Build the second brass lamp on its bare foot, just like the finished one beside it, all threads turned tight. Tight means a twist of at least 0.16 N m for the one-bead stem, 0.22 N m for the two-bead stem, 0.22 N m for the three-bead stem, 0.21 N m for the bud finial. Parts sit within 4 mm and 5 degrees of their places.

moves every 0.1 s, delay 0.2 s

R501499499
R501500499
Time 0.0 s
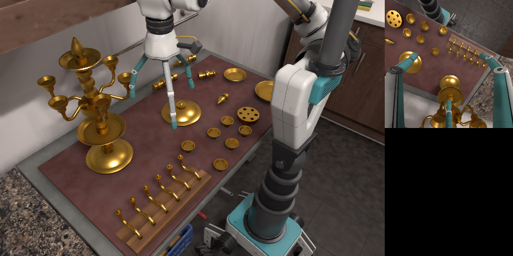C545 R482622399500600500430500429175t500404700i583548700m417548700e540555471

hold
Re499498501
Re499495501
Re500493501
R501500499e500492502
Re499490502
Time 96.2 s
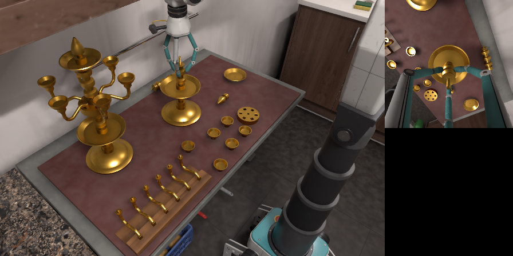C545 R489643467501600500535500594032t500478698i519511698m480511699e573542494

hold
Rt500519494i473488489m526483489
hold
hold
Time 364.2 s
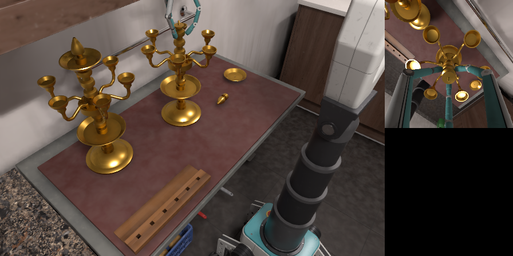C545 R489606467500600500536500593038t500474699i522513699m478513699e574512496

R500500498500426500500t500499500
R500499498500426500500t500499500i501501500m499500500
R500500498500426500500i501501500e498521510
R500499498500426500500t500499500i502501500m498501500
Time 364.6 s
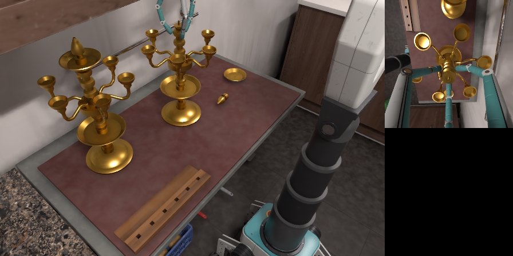C545 R490606467500600500449500586043t500472699i524513699m476514699e574521501

R500499499500426500500t500499500
R500499498500425500500i501501501e498518507
R500499498500425500500
R500499498501425500500
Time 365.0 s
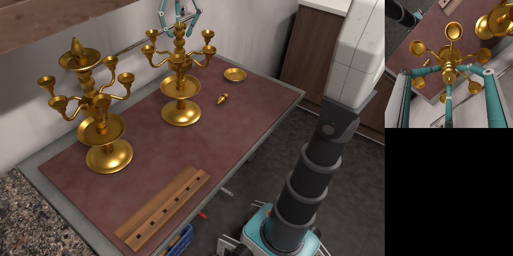C545 R489606467500600500405500530046t500471699i526514699m474515699e574525503

R500499498500426500500m500500501e498515504
R500500498500426500500
R500499498500426500500
R500500498500426500500e498514503
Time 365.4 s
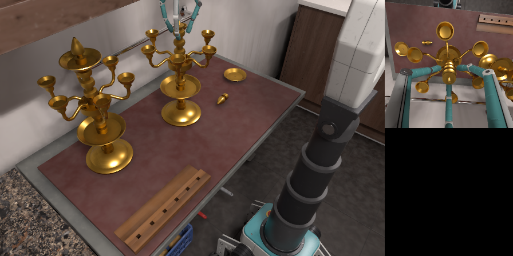C545 R489606467500600499420500440047t500470699i526515700m474515700e573532505

R500499498501426500500
R500499498501426500500
R500499498500425500500e498513502
R500499499500425500500
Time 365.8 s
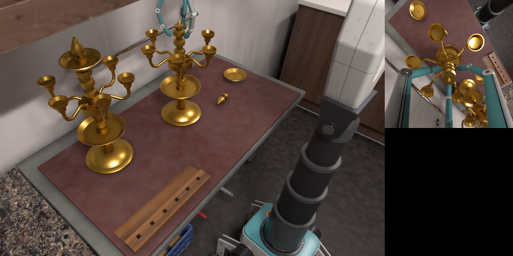C545 R489606467500600500480500402047t500470699i526515700m474515700e573535506

R500499498500425500500
R500499498500426500500e499512502
R500499498500426500500
R500499498500426500500e499508501
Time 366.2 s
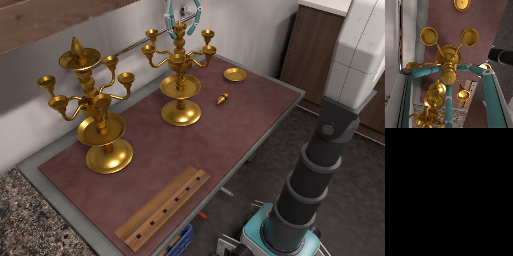C545 R489606467500600500560500420047t500470699i526515700m474515700e572539507

R500499498500425500500
R500499498500429501500
R500500498500449500500
R500499498500472500500
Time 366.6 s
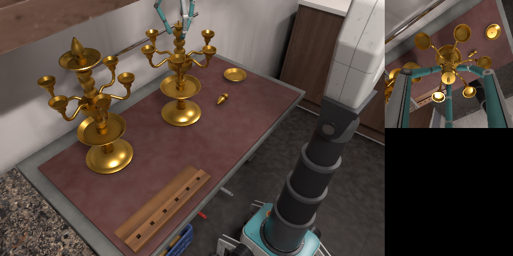C545 R489606467501600500600499492047t500470699i526515700m474515700e571542507

hold
R500499498
hold
hold
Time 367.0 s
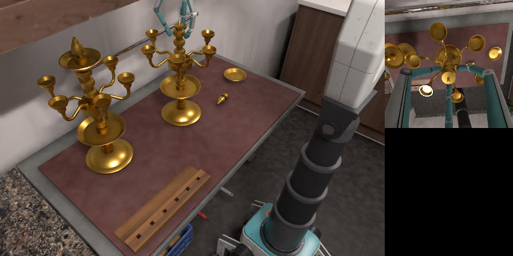C545 R489606467501600500597500526047t500470699i526515700m474515700e571545507

hold
hold
R500500498
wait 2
Rt500505501i495497500m505497500
Rt500509501
Rt500504500i495497499m505497499
Rt500501499i499499499m501499499
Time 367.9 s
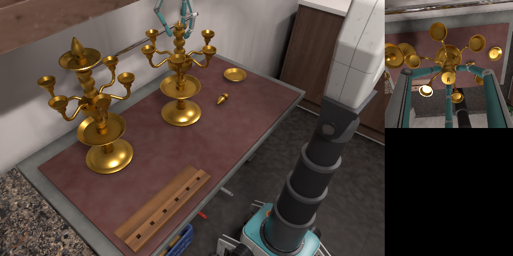C545 R489606467501600500597500526039t500475700i523513700m478513700e571545507

Rt500508497i490494497m510494497
R501499498500504500500t500520494i477487492m523487492e501495500
R500499498500522500500t500530490i465480485m535480485
R500498498501544500500t500530488i464480483m535479483
R500498498501561500500t500529489i464480483
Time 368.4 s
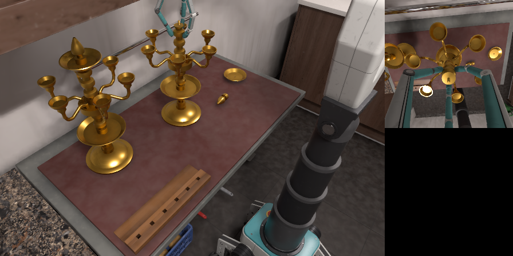C545 R489607467501600500597499524032t500477699i520511699m481512699e571544507

R501497498501568500500m534478483e503491500
R501497499500571501500
R501497499500571501500
R501497498500572500500e502490499
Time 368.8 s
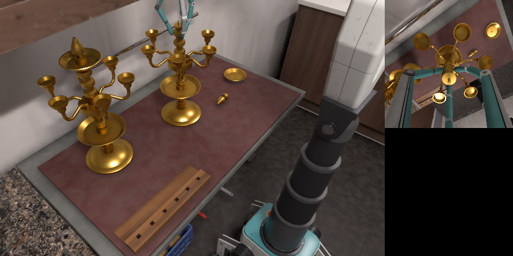C545 R489607467501600500595499470031t500479698i519511699m482512699e571542507

R501497498500572500500
R501497498500572500500
R501497498500572500500e501488498
R501497498500571500500
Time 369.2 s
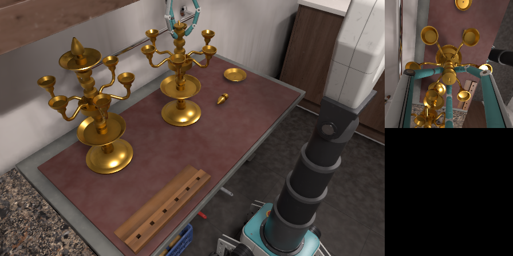C545 R489607467500600499534499406031t500479698i519511699m481512699e572539507

R501497498500571500500
R500497498500571500500e500487496
R500497498500570500500
R500497498500559500500
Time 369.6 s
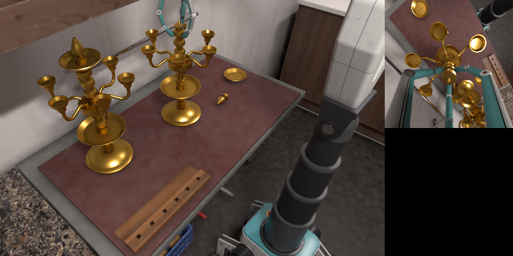C545 R489607467500600499456499410031t500479698i519511699m481512699e573535506

R500497498500545500500
R500497498500534500500t500528490m534476483
R500497498500530499500e499492496
R500497498500529499500
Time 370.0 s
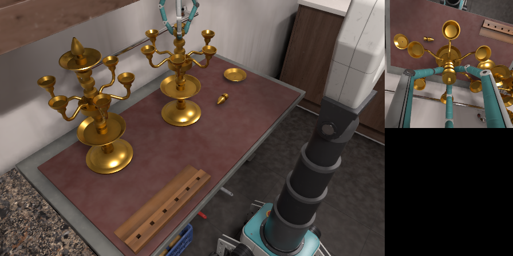C545 R489607467499600499411499454031t500479698i520511699m482512699e573532506

R500497498500529500500
R500497498501528500500
R501497498501528500500
R501497497500528500500i463480482m533475483
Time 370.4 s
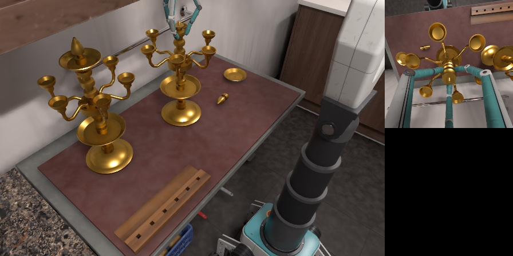C545 R489607467500600499402500481031t500478698i520510699m482512699e573530505

R500497498500528500500
R500497498500528500500e500493497
R500497498500528500500t500528490i462482482m532474483
R500497497500523500500
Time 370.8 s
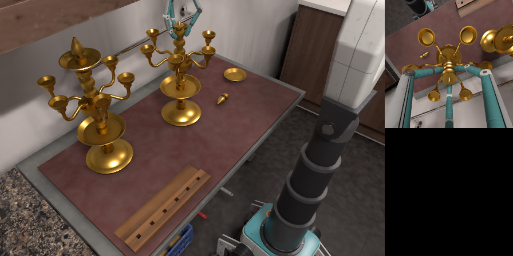C545 R489607467499600500401500517031t500478698i520510699m482512699e574528504

R500497498500517500500
R500497498500512500500
R500497498500511500500i461483482m531473483
R500497497500510500500
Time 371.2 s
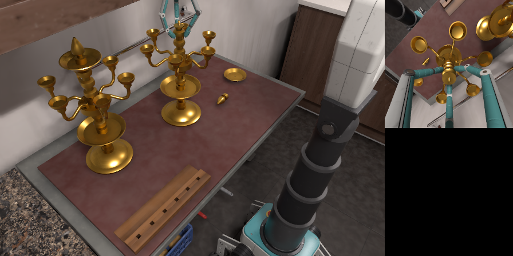C545 R489607467500600500408500538031t500478698i521510699m483512699e574526503

R500497498500510500500
R500497498500510500500i460484482m530472483
R500497498500511500500
R500497498500511500500
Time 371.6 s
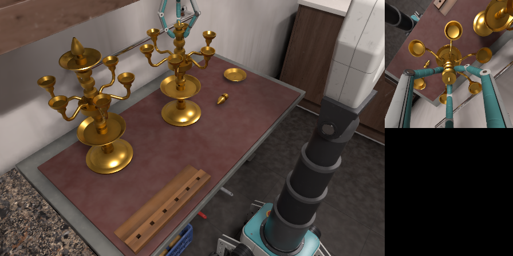C545 R489607467499600500412500548031t500478698i521509699m483512699e574526503

R500499498500498500500
Ri460485482m530471483
hold
hold
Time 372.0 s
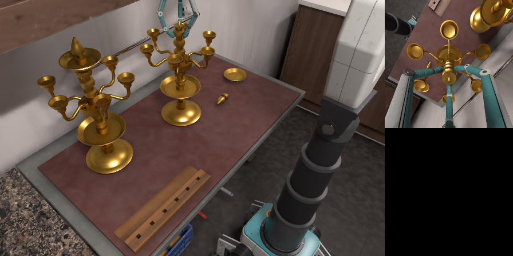C545 R489607467499600500417500556031t500478698i520510699m483512699e574525503

hold
hold
hold
hold
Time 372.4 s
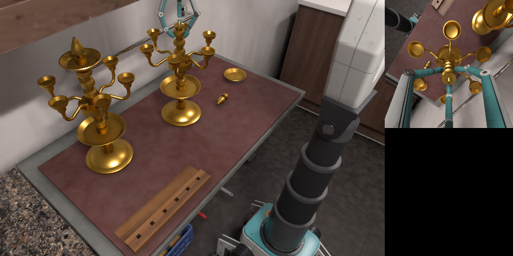C545 R489607467499600500414499551031t500478698i519511699m481511699e574526503

R500499498500506500500
R500499498500512500500
R500499498500517499500t501527491i461483483
R500499498500518499500
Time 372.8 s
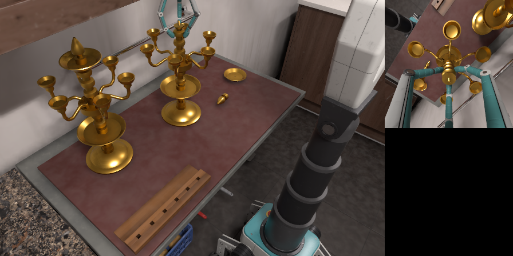C545 R489607467499600500415500553031t500478698i520510699m482511699e574526503

R500499498500498500500t501527491m530470483
hold
Ri460485483m529470483
hold
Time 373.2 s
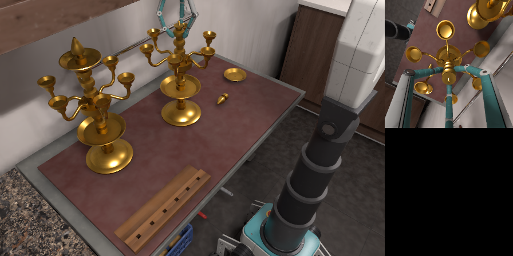C545 R489607467500600500420500560031t500478698i520510699m482511699e574526503

Ri462483483m531472483
hold
hold
hold
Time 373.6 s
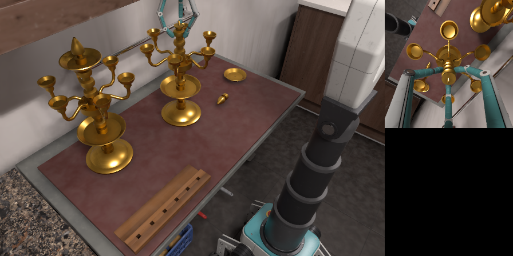C545 R489607467499600500417500556031t500478698i518511699m481510699e574526503

R500499498500506500500
R500499498500512500500i463482483m532473483
R500499498500516500500
R500499498500517500500e499495497
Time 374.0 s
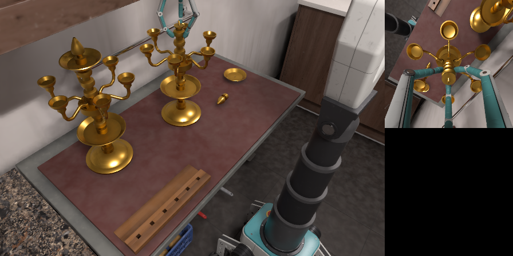C545 R489607467499600500419500558031t500478699i519511699m481510699e574526503

R500499498500496500500i461485483m530471483
hold
hold
hold
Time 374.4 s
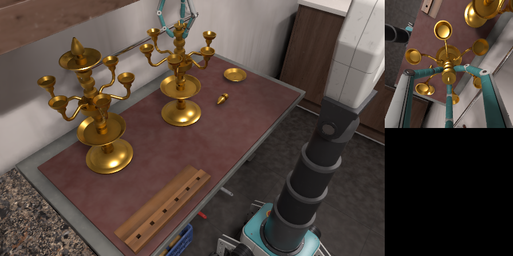C545 R489607467500600500426500567031t500478699i520509699m482512698e574525503

hold
hold
hold
hold
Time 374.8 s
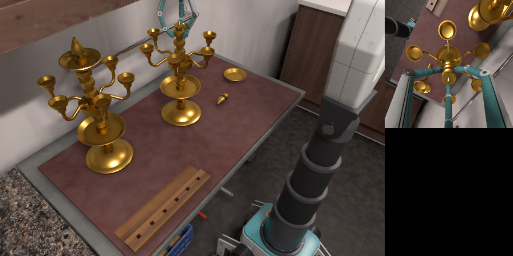C545 R489607467500600500420500560031t500478699i519511699m481510699e574526503

R500499498500506500500
R500499498500512500500
R500499498500516500500
R500499498500518500500
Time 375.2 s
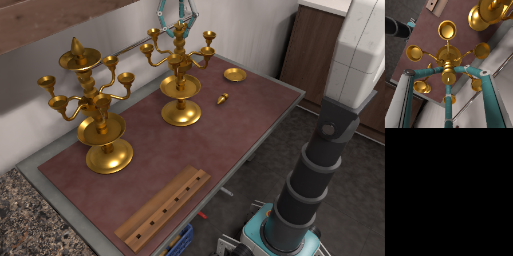C545 R489607467500600500421500561031t500478699i519511699m481510699e574526503

R500499498500497500500
Rt501527491m529470483
hold
hold
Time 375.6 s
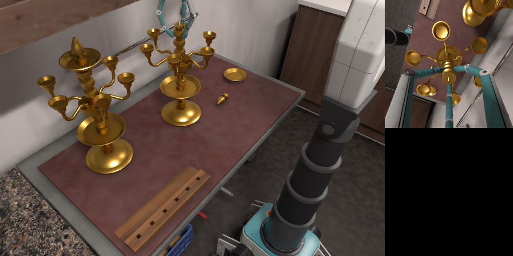C545 R489607467500600500430500571031t500478699i520509699m482511698e574525503

hold
hold
hold
hold
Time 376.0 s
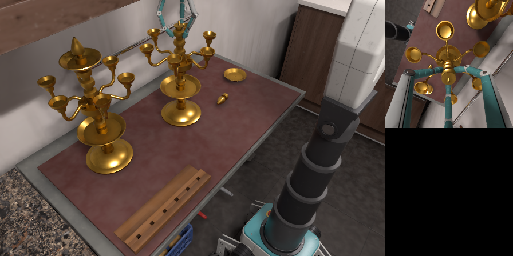C545 R489607467500600500424500564031t500478699i519511698m481510699e574526503

hold
Rt501528491i463482483m532472483
hold
hold
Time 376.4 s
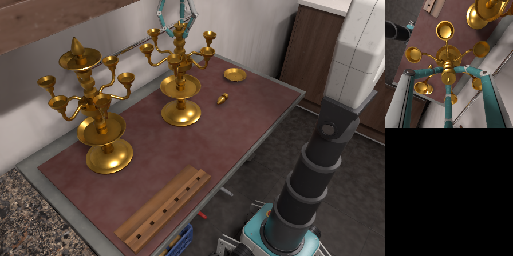C545 R489607467500600500424500564031t500478699i519511698m481510699e574526503

hold
hold
hold
hold
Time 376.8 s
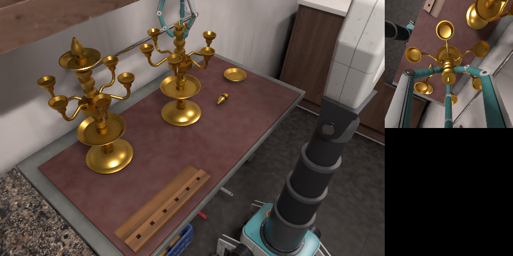C545 R489607467500600500424500565031t500478699i519510699m481510699e574526503

hold
hold
hold
hold
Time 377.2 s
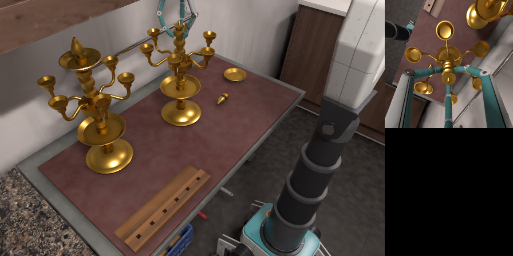C545 R489607467500600500424500565031t500478699i519510699m481510699e574526503

hold
Ri463481482m532473482
hold
hold
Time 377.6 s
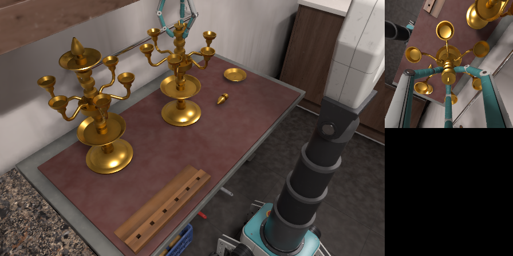C545 R489607467500600500424500565031t500478699i519510698m481510699e574526503

hold
hold
hold
hold
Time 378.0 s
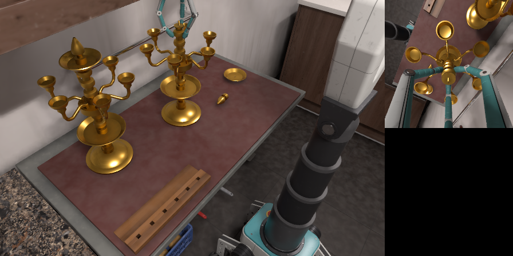C545 R489607467500600500424500565031t500478699i519510698m481510698e574526503

hold
hold
R500499498500503500500
R500499498500510500500
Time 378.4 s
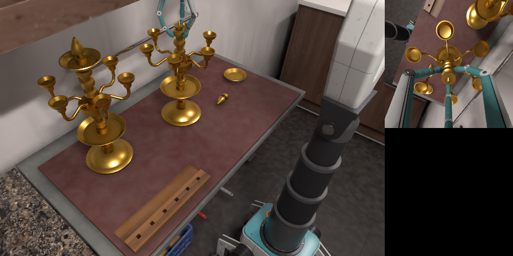C545 R489607467500600500424500565031t500478699i519510698m481510698e574526503

R501499498500518500500i464481483
R501498498501524500500e500492496
R501498497501528500500
R500498497501529500500t501528490i460485482m528470483
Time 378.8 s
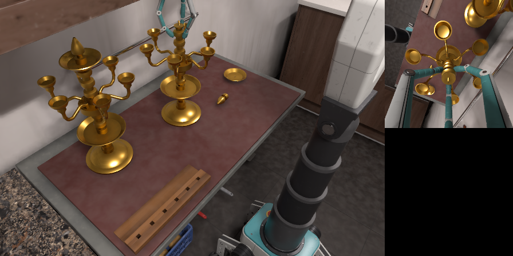C545 R489607467500600500431500573031t500477699i521508698m483511698e574525503

R500498497500528500500t501528490i459488482m527467483
R500497498500523500500t501528490i458491483m525465483
R500497498500518500500i457494484m524463483
R500496498500514500500t501527491i456495483m524463482
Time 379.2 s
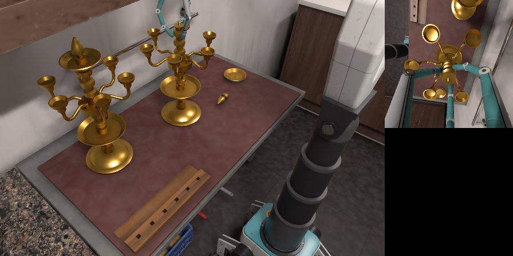C545 R489607467500600500456500590031t500478699i522503698m485515698e574523502

R500496498500512500500t501527491i455497483m524462482
R500496498500511500500
R500496498500511500500t501527491i455499483m524461482e501495498
R500496498500511500500t501527491i454500483m524460482
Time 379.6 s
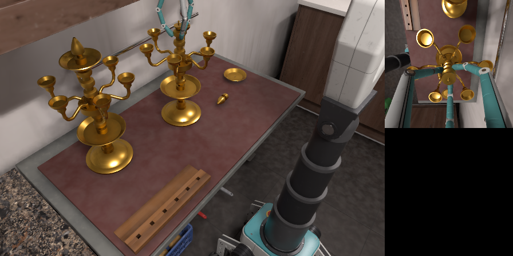C545 R489607467500600500470500595030t500478699i522503698m484514698e574522501

R501499498500497500500
hold
hold
R501498498
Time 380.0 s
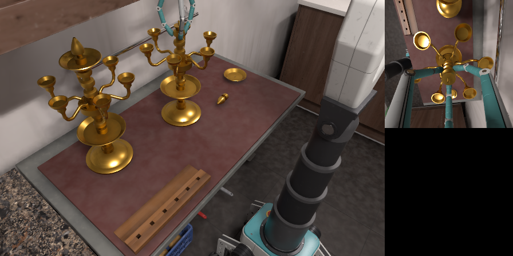C545 R489607467500600500474500597030t500478699i519508698m481510698e574522501

Rt501527491i459492483m528467481
Rt501526491
hold
Rt501526491m529468482
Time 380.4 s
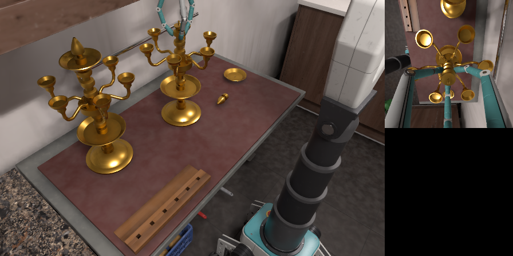C545 R489607467500600500470500595029t500479699i518510698m480508698e574522501

hold
hold
Rt501526491m530469481
hold
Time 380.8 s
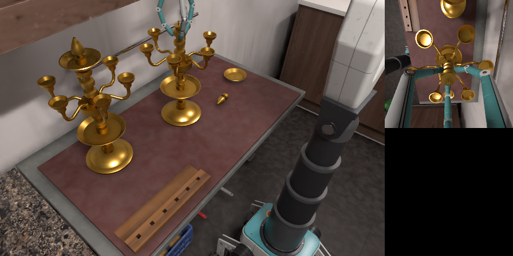C545 R489607467500600500470500595029t500479698i518510698m480508698e574522501

hold
hold
hold
Rt501526491i460490483m531470481
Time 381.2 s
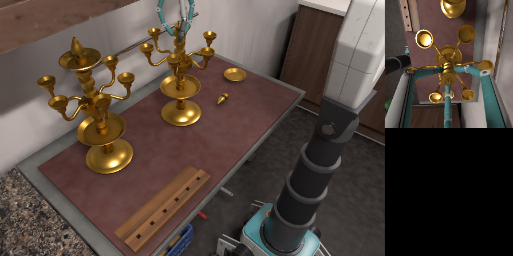C545 R489607467500600500470500595029t500479698i518510698m480508698e574522501

hold
hold
hold
Rt501526491m531471482
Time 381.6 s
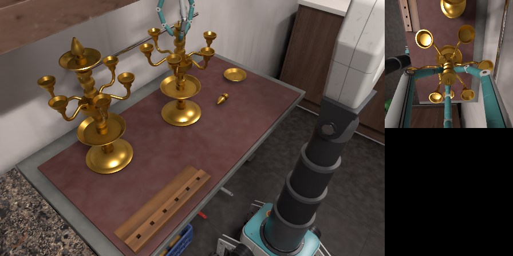C545 R489607467500600500470500595029t500479698i518510698m480508698e574522501

hold
hold
hold
Rt501526491m532472481
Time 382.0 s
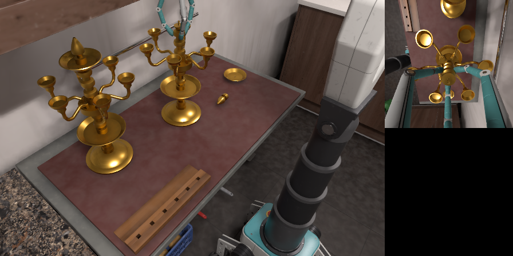C545 R489607467500600500470500595029t500479698i518510698m480508698e574522501

hold
hold
hold
hold
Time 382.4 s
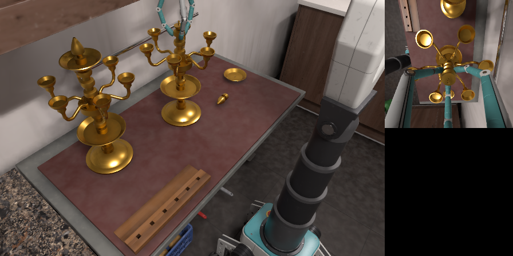C545 R489607467500600500470500595029t500479698i518510698m481509698e574522501

hold
Rt501526491i460489483m532473481
hold
hold
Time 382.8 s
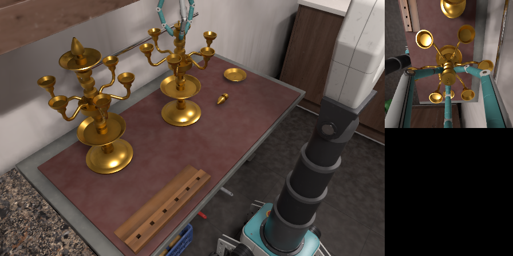C545 R489607467500600500470500595029t500479698i518510698m481509698e574522501

hold
Rt501526491m533473481
hold
hold
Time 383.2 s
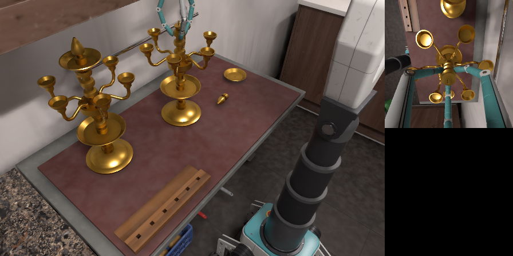C545 R489607467500600500470500595029t500479698i518510698m481509698e574522501

hold
Rt501526491m533474481
hold
hold
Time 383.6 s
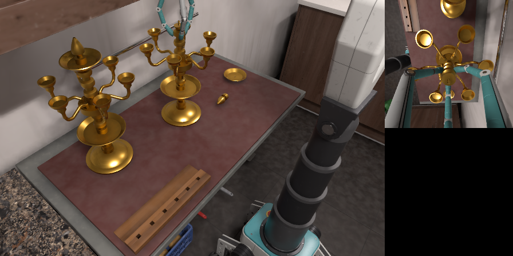C545 R489607467500600500470500595029t500479698i518510698m481509698e574522501

hold
hold
hold
Ri461488483m534475481
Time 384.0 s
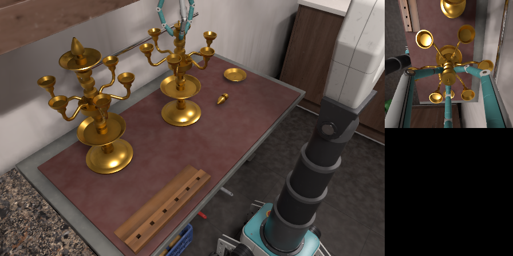C545 R489607467500600500470500595029t500479698i518510698m481509698e574522501

hold
hold
hold
hold
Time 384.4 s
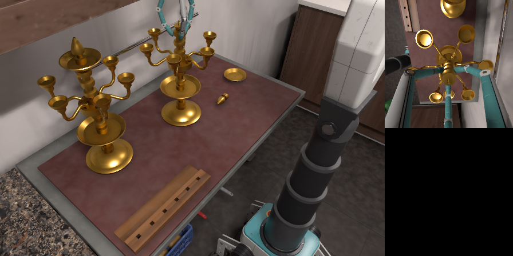C545 R489607467500600500470500595029t500479698i519510698m481509698e574522501

hold
hold
hold
hold
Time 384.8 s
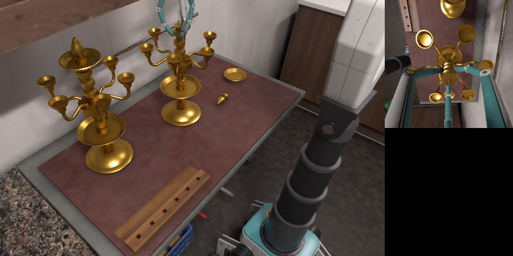C545 R489607467500600500470500596029t500479698i519510698m481509698e574522501

hold
hold
Rm535476481
hold
